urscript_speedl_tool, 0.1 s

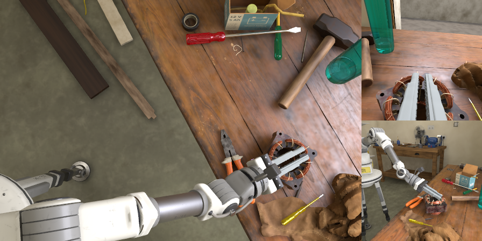R 285 841 45, 84 37 39, 42 0 -91, 10. Camera 1693, 0 99 15, 100 0 0

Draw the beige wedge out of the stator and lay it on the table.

speedl(in_tool([-0.027, 0.000, 0.011, 0.00, 0.00, 0.00]), a=5)
rq_move(223)
